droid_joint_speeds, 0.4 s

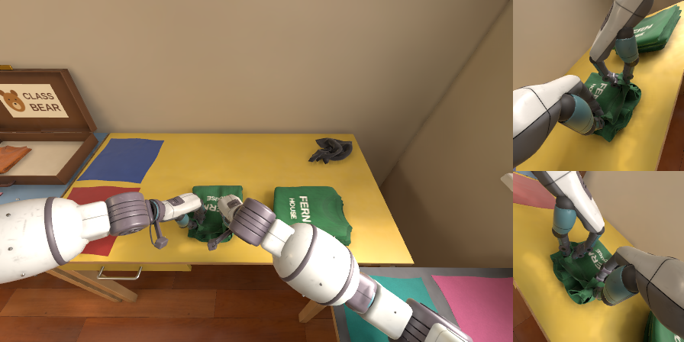R joints 45 22 -54 121 7 -80 37, 548 83 776, 5 2 -100, 91 42 6, 0, tips 21 52 152, 32 70 155, 6 72 153. L joints 73 68 -82 124 33 -37 39, 555 204 775, 6 -5 -100, -81 58 -7, 0, tips 20 -49 153, 28 -70 154, 6 -70 154. Torso joints 465. Base. Head 0 48. Camera 203 0 1423, 67 0 -74, 0 -100 0

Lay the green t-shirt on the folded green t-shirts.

[0.00, 0.00, 0.00, 0.00, 0.00, 0.00, 0.00, 1.00, 0.000, 0.000, 0.000, 0.000, 0.000, 0.000, 0.000, 0.000, 0.000, -0.01, 0.01, 0.01, 0.01, -0.02, -0.01, 0.03, 0.87, -0.010, 0.117, 0.035, 0.003, -0.086, 0.022, -0.002, -0.064, 0.012, 0.000, 0.000, 0.000, 0.000, 0.00, 0.00]
